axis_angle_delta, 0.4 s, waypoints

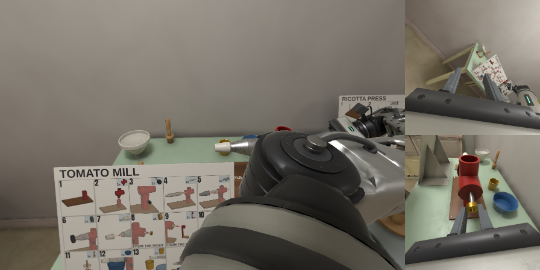R -52 -631 168, 82 31 -49, 47 -84 26, 25. L 464 395 253, 29 -90 -32, -56 -44 70, 51. Base. Head -63 34. Camera 80 -79 498, 38 -74 -56, -89 -45 0

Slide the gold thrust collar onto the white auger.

right position: 1.7 0.8 -0.1; rotation: 0.41 -0.75 0.52 1.4; gripper: 0.1
left position: 0.0 0.0 0.0; rotation: 0.41 0.90 -0.12 0.1
base: 0.0 0.0 0.0
